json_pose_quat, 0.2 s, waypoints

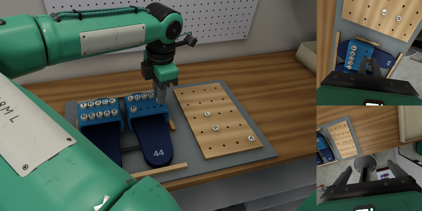R 488 -185 399, 0 0 -100, 0 -100 0, 110. L 558 214 129, -1 -1 -100, -97 -25 1, 15. Camera 75 304 565, 71 -13 -69, -15 -99 3
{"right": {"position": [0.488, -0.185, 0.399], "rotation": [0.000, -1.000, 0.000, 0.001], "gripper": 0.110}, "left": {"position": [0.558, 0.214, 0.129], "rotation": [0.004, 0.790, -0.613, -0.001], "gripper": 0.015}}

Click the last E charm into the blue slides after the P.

{"left": {"position": [0.564, 0.252, 0.125], "rotation": [0.000, 0.759, -0.651, -0.002], "gripper": 0.000}}
